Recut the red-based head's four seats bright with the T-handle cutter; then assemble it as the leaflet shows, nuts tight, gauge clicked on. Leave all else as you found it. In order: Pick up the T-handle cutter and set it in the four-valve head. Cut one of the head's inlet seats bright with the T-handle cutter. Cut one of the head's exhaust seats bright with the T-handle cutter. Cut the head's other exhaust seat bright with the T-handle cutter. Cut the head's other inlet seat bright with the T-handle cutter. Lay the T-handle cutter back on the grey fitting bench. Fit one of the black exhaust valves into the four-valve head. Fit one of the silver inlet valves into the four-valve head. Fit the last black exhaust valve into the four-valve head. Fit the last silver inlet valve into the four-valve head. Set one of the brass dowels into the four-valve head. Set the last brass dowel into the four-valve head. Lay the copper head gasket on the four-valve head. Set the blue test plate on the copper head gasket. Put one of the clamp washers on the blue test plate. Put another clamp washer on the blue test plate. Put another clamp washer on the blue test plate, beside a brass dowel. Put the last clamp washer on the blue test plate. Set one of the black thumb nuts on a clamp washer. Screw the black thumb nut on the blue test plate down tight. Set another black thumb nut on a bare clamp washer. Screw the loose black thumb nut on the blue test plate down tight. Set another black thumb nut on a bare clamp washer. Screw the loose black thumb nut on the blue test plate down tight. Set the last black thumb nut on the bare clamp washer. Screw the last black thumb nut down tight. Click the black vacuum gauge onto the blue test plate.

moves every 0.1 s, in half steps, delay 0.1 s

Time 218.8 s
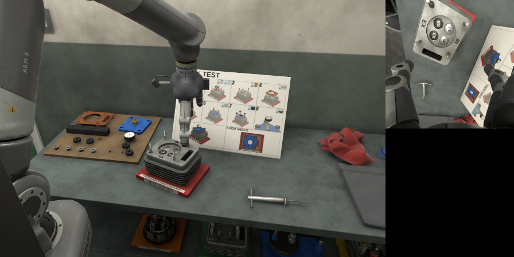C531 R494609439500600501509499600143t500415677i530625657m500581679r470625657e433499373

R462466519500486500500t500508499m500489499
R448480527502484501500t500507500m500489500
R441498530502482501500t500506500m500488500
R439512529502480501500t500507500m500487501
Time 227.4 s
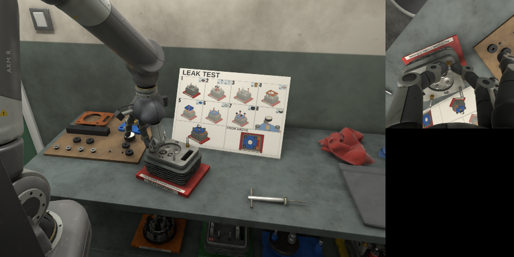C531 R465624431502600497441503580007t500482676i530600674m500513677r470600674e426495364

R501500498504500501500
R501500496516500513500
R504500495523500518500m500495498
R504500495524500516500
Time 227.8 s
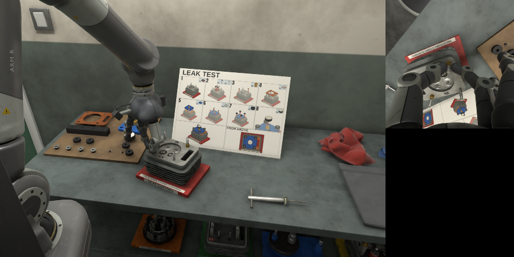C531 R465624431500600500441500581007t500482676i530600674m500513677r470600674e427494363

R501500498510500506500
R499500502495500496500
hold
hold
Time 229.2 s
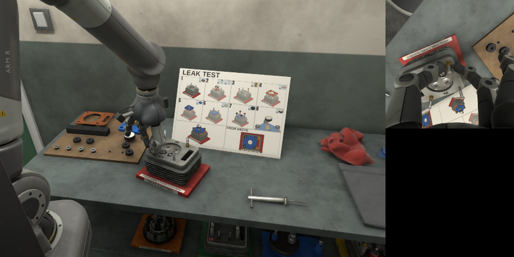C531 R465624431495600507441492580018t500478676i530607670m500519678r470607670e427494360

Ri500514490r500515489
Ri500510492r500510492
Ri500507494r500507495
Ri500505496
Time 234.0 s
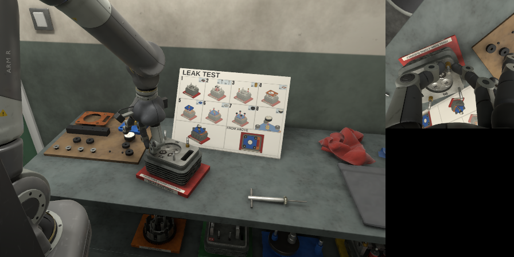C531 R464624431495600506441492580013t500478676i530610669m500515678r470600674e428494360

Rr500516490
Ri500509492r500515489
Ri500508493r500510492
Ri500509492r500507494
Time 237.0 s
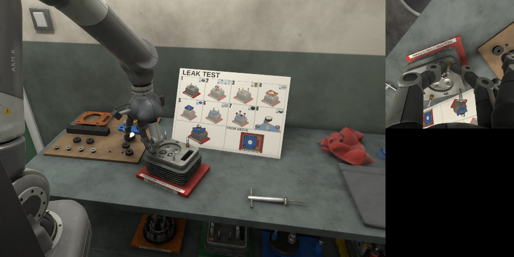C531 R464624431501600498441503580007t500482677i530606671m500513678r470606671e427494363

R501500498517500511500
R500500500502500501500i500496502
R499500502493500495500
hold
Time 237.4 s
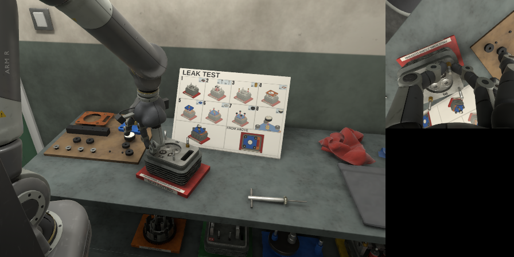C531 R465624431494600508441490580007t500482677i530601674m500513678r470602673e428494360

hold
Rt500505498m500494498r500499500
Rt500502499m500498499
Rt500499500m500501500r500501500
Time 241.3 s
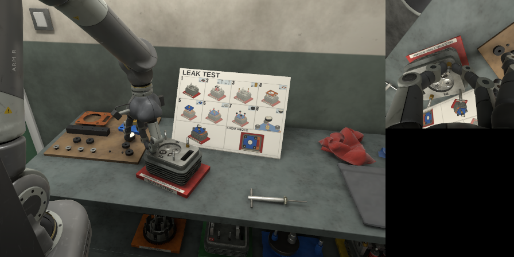C531 R464625431501600498441502580007t500482676i530603672m500513678r470611669e427494363

R503500497525500519500
R501500496517500511500
R500498500502500501500
R499500504493500495500
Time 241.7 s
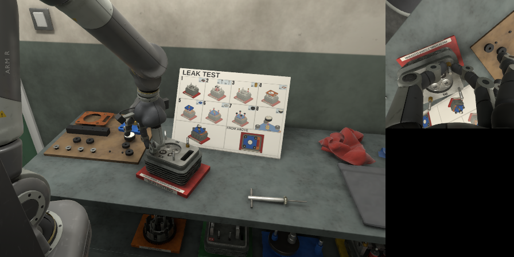C531 R465624430494599508441489580007t500483676i530600673m500513678r470611668e428494360

hold
hold
hold
Rt500504498m500495498
Rt500501499m500498499
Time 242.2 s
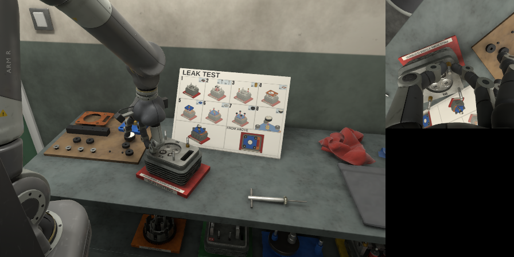C531 R465624431495600506441492580007t500482676i530600673m500513678r470611668e428494360

Rt500499500m500501500
Rt500498500m500502500
Rt500497500m500503500
Rt500496500m500504500
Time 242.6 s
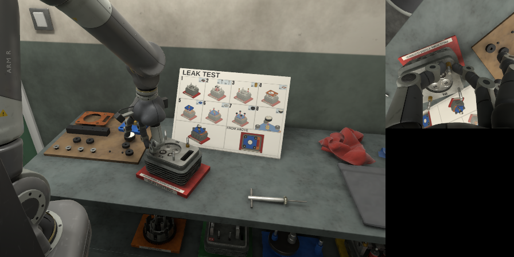C531 R464624431495600506441492580012t500480676i530600673m500515678r470611668e428494360

Rt500495500i500512493m500505500r500507495
Rt500497500i500518489m500504500r500508494
Rt500499500i500518488m500503500r500508494
Ri500514490r500507494
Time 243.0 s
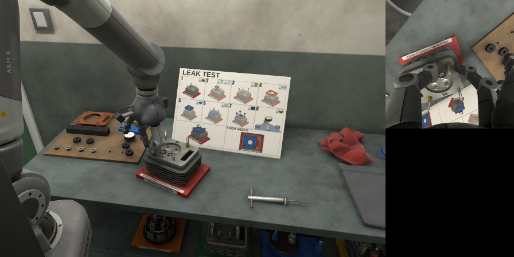C531 R464624431495600506441492580020t500476676i530615664m500520678r470618663e428494360

Rr500505495
Ri500505496r500505496
Ri500502498r500505496
Rr500503497
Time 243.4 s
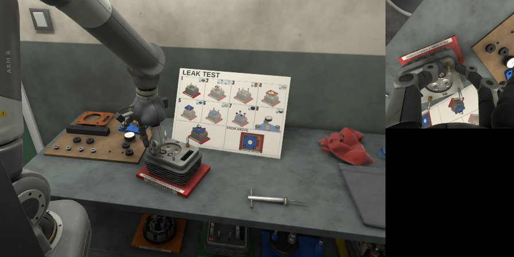C531 R464624431495600506441492580021t500476676i530623658m500521678r470620661e428494360

Ri500501499r500504496
hold
hold
hold
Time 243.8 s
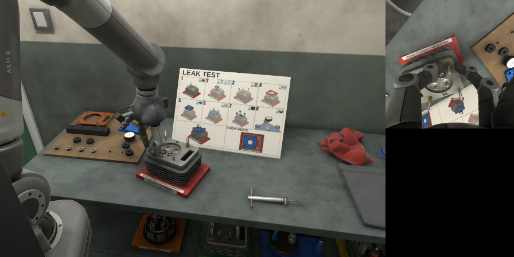C531 R464624431495600506441492580021t500476676i530624657m500521678r470624657e428494360

hold
Rt500506500m500495500
hold
Rt500506500m500495500
Rt500506500m500495500
Rt500501500m500495500
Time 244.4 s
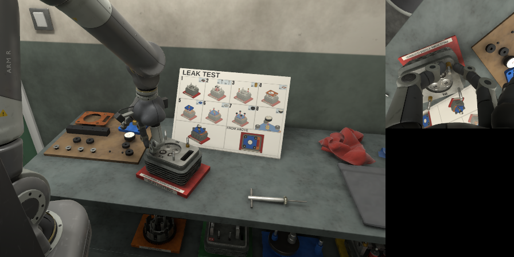C531 R464624431495600506441492580011t500481676i530624657m500516678r470625657e428494360

Rm500495500
Rt500504498m500497498r500499501
Rt500508497i500495504m500494497r500494505
Ri500493506m500494497r500493506
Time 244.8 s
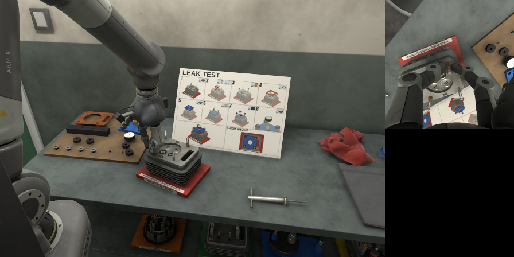C531 R464624431495600506441492580008t500482676i530624657m500514678r470624657e428494360

Ri500492506r500492506
R497498501493500495500t500506498i500492506r500492506
R497498503482500486500i500492506r500492506
R496500505480500486500i500492505m500493497r500492505
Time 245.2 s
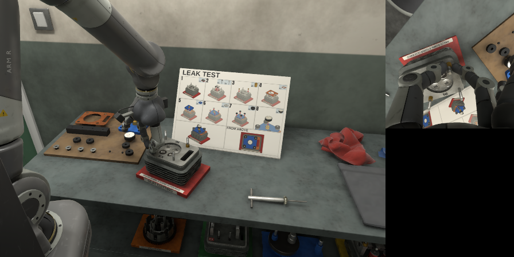C531 R464624431498600503441497580007t500483676i530615664m500514678r470615665e427494362

R499502504485500490500i500492505r500492505
R500502500497500497500i500492505r500492505
R501502498510500506500r500493504
R501500496520500514500i500494503r500494504
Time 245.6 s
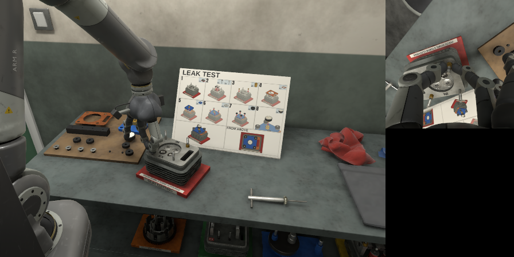C531 R464625431503600496441505580007t500483676i530605671m500513677r470605671e427495364

R502498494525500519500
R501498496518500514500
R500500500502500501500
R499502502493500495500
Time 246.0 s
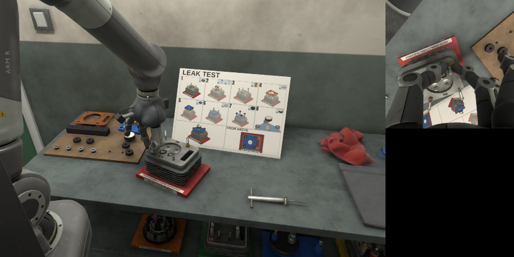C531 R464624430493599509441488580007t500483676i530600673m500514678r470601674e428493359

R499500502
hold
hold
hold
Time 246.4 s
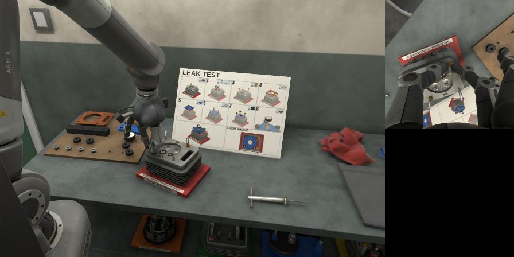C531 R464624431495600507441492580007t500483676i530600673m500514678r470601674e428494360

Rt500503499m500497499
Rt500501500m500499500
Rt500498500m500501500
Rt500497500m500503500
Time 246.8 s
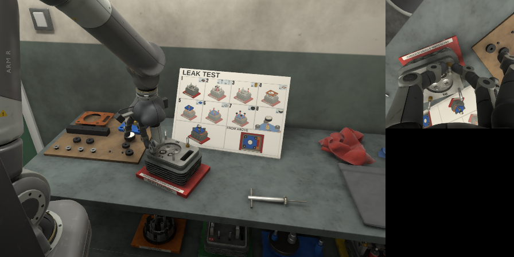C531 R464624431495600506441492580009t500483676i530600673m500515678r470601674e428494360

Rt500496500m500504500
Rt500495500i500507496m500505500r500507496
Ri500515491r500515490
Ri500517489r500516489
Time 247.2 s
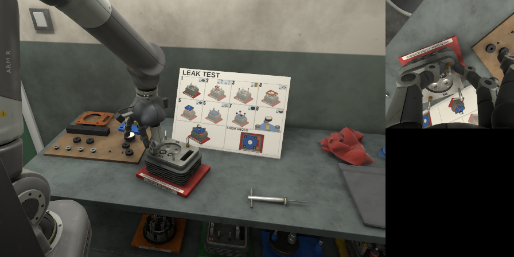C531 R464624431495600506441492580016t500479676i530601672m500518678r470602673e428494360

Ri500515490r500515489
Ri500511492r500511492
Ri500506496r500507494
Ri500504497r500504497
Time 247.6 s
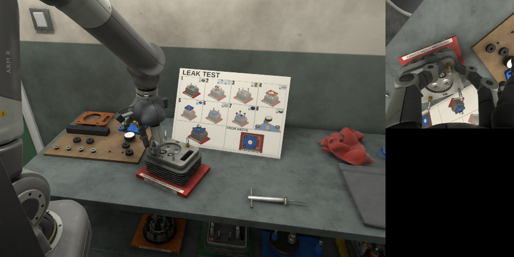C531 R464624431495600506441492580020t500477676i530622659m500520678r470622659e428494360

hold
Rr500504496
Rr500502498
R500494500r500502498
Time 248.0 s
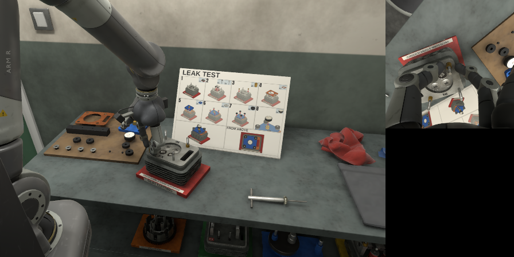C531 R464624431495600506441492580021t500477676i530625657m500520678r470623659e428494360

R500484500r500503497
R500468500500504500500
R500450500500512500500
R500448500500514500500
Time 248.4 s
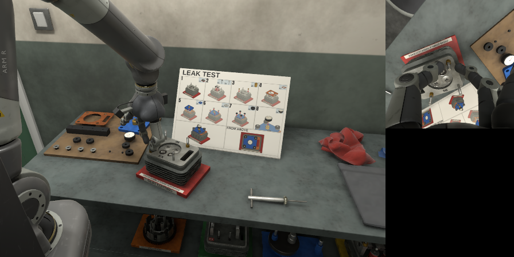C531 R464619431495600507443492582021t500477676i530625657m500520678r470622659e427493358

R500462500498512499500
R500480500498508499500
hold
R500498500
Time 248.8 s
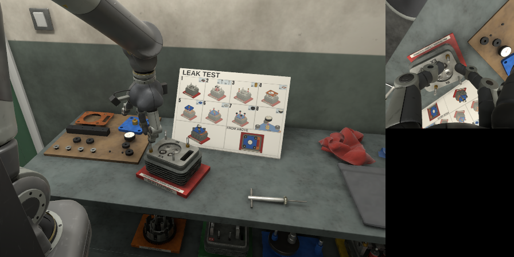C531 R464612431496600507449492586021t500477676i530625657m500520678r470622659e424492353

hold
hold
Rt500497501m500504501
Rt500480505m500520505
Rt500460507m500545506
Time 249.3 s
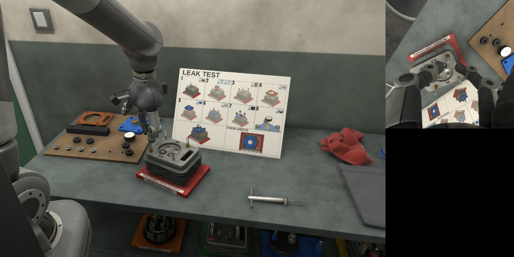C531 R464612431496600507449492586030t500472678i530625657m500526680r470622659e424492353

Rt500443501m500558500
Rt500449496m500550495
Rt500466493
Rt500481494m500513496
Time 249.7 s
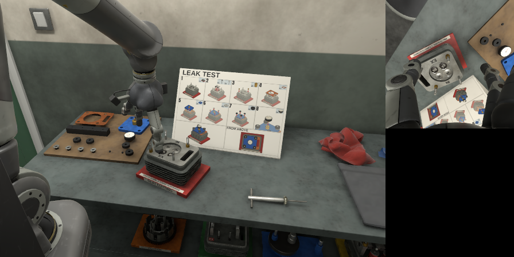C531 R464612431496600507449492586147t500416679i530625657m500586680r470622659e424492353

hold
hold
Rt500506499m500492500r500502498
Rt500511499m500488500
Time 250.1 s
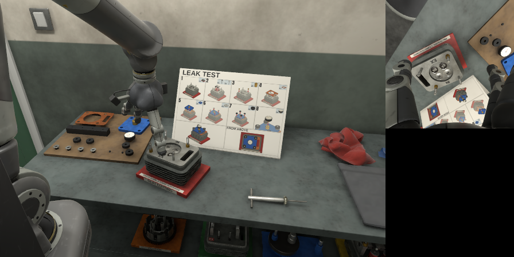C531 R464612431496600507449492586152t500409677i530625657m500590678r470622659e424492353

Rt500510499m500489499
Rt500509499m500490499r500503497
Rt500508500m500489500
Rt500507500m500488500
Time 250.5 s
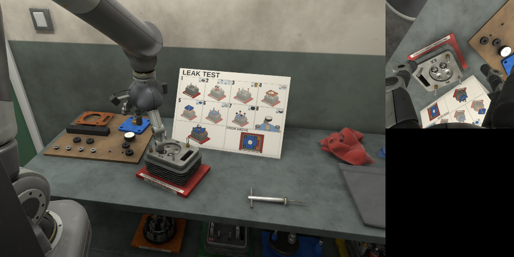C531 R464612431496600507449492586127t500423676i530625657m500573678r470621660e424492353

Rt500506500m500488500
Rt500507500m500488500
Rt500507499m500488500
Rt500508499m500488500
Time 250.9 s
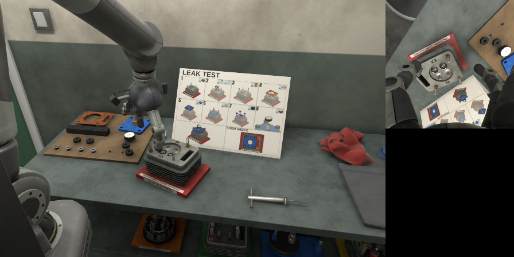C531 R464612431496600507449492586104t500430676i530625657m500558678r470621661e424492353

Rt500508499m500488499
Rt500509500m500488494
Rt500510500m500488488
Rt500510500m500487484
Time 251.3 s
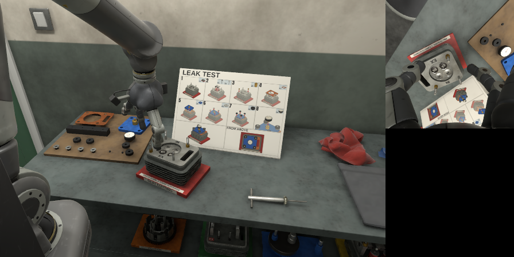C531 R464612431496600507449492586079t500440676i530625657m500542672r470621661e424492353

Rt500510500m500489488
Rt500510499m500489494
Rt500512491m500490498
Rt500512487m500494499
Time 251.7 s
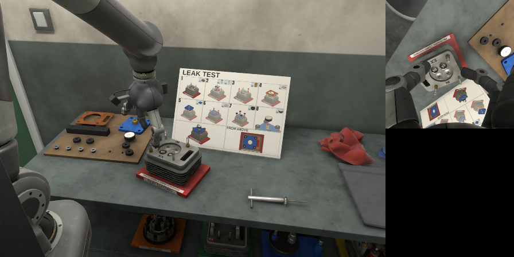C531 R464612431496600507449492586052t500452674i530625657m500528661r470621661e424492353

Rt500512484m500494500
Rt500511489m500495500
Rt500509494m500496500
Rt500507498
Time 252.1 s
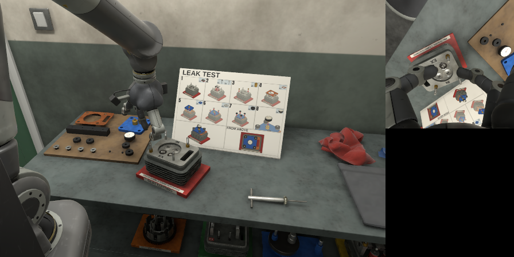C531 R464612431496600507449492586031t500467658i530625657m500522660r470621661e424492353

Rt500505500
Rt500505501
Rt500503500m500499499
R500502500t500503499i500497502m500496498r500501499
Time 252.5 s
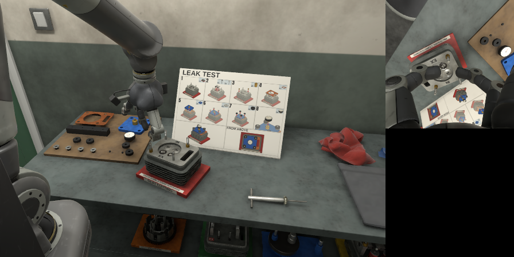C531 R464612431496600507449492586026t500472658i530625657m500521660r470621661e424492353

R500504500t500501500i500499500m500499500r500504496
R500506500t500502499i500499500m500498499r500503497
R499506502t500503500i500503498m500502501r500505495
R499506502t500502500i500501500m500499500r500504496
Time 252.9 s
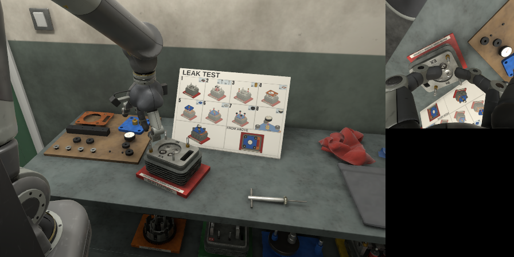C531 R464613431496600507449492586021t500474657i530624657m500519659r470619662e425492354

R500506500t500502501i500501499m500502501r500505496
R500506500
R500504500
R499506502t500501500r500504496
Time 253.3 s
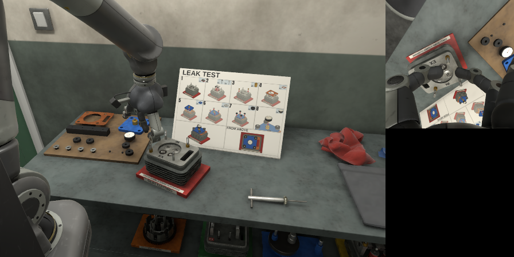C531 R464614431496600507449493586021t500476658i530620661m500520660r470622659e425492355

R499506502i500503497
R500506500i500503497r500503497
R500504500i500503497r500504496
R500504500i500503497r500503497
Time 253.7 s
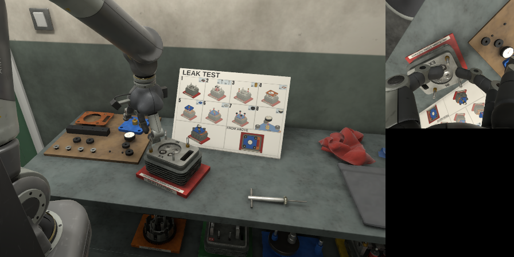C531 R464616431496600506449493586021t500477658i530618663m500521660r470622660e425492355

R499506502i500503497r500505496
R500506500i500503497
R500504500i500504496r500503497
R500504500
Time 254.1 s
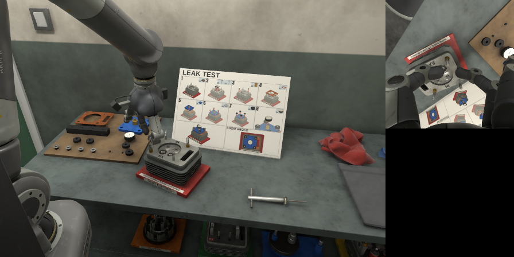C531 R464617431496600507449493586021t500477658i530615665m500521660r470625657e425492356

R499506502i500506495
R499506502
R500506500
R500506500i500505496
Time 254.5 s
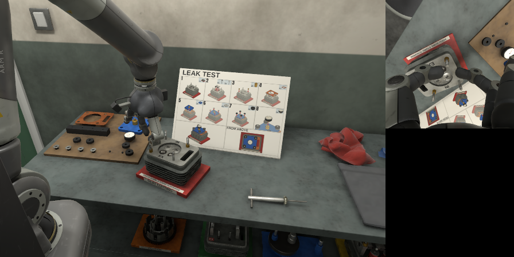C531 R464618432496600507449492586021t500477658i530618663m500521660r470625657e426493357

R500504500i500505496
R500504500i500505496
R500504500i500505496
hold
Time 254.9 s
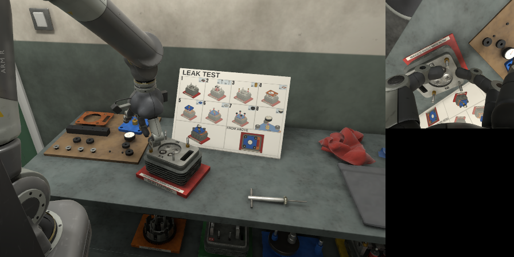C531 R464619432496600507449493586021t500477658i530622659m500521660r470625657e426493357

hold
hold
R499488502500502500500i500502498
R494478509499506502500
R478476528499514502500
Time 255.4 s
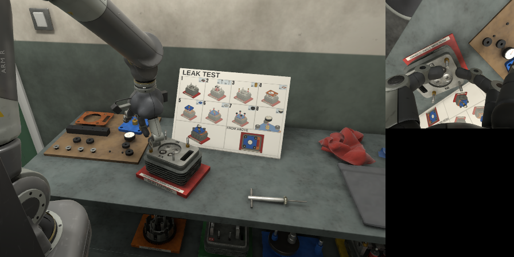C531 R464618432496600507450492586021t500477658i530623659m500521660r470625657e426493357

R461482553499526502500
R444494576499542504500i500503497
R434508590499554504500
R430516595500564504500
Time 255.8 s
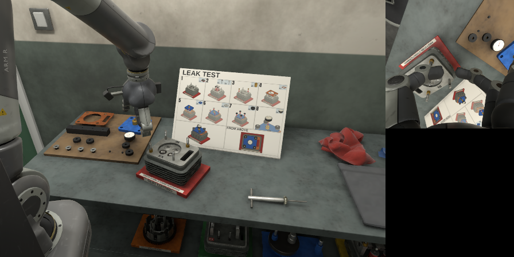C531 R456615442496600506468493595021t500477658i530623659m500521660r470625657e425494361

R427520596502572505500
R428520594501576507500
R431520593503578508500
R433520592504580506500
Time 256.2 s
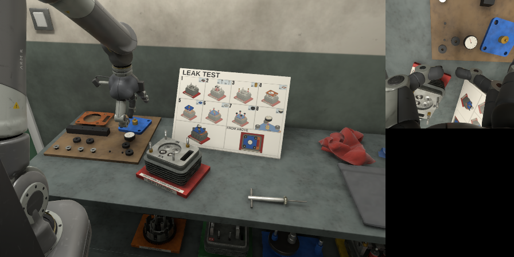C531 R439619466496600508529494596021t500477658i530622659m500521660r470625657e420500380

R432520589507582505500
R431520591507582505500
R431520591507580505500
R431520593507578503500
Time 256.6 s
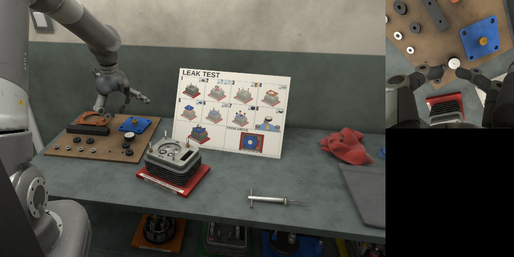C531 R424624486499599512579493561021t500477658i530622659m500521660r470625657e410509393

R430522595508576501500
R427522596508570501500
R430522595508562501500
R439520583506550500500
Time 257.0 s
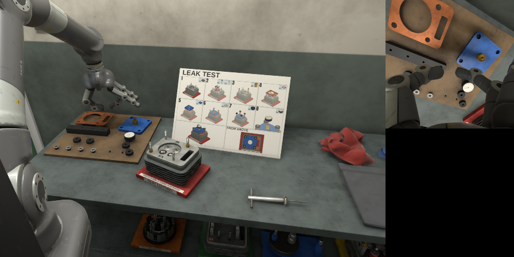C531 R408628507506599515599493509021t500477658i530622659m500521660r470625657e395524407

R448518570504536500500
R465518549504522500500
R481520525504510500500
R494512509
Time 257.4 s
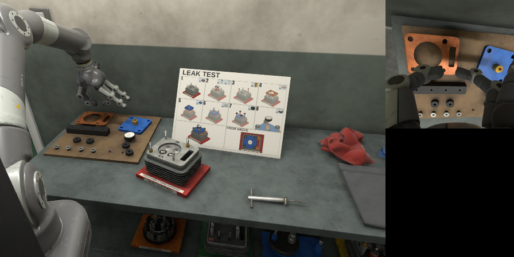C531 R399632519510598515599492485021t500477658i530622659m500521660r470625657e389535414

R499504502502500501500
hold
hold
R502508501
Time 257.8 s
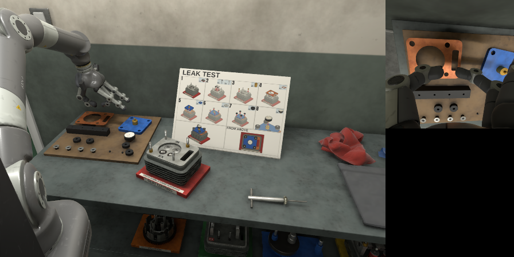C531 R398634520510598516598493484021t500477658i530622659m500521660r470625657e389537415

R504518501
R504536501
R502550501
R500556500
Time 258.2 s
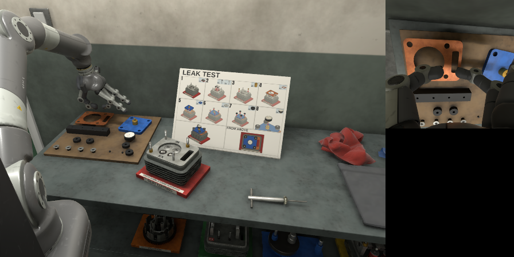C531 R398638521510598516598493484021t500477658i530622659m500521660r470625657e389538416

R500552500
R500536500
R501524498
R500510500
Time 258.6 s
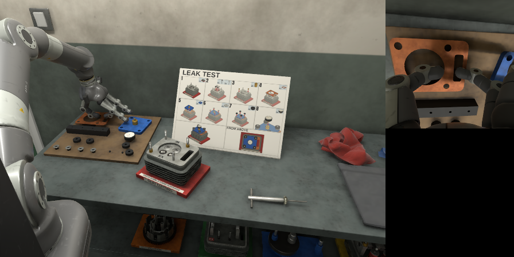C531 R398649521510598516598493484021t500477658i530622659m500521660r470625657e388543419

hold
hold
hold
Rt500505500i500502498m500495500
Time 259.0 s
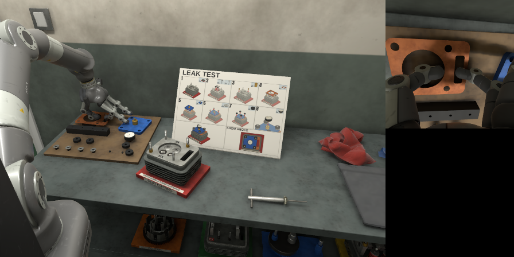C531 R398650521510598516598493484021t500477658i530622659m500521660r470625657e388544419

hold
Rt500505500m500495500
Rt500504500i500503497m500501500
Rt500500499m500498499
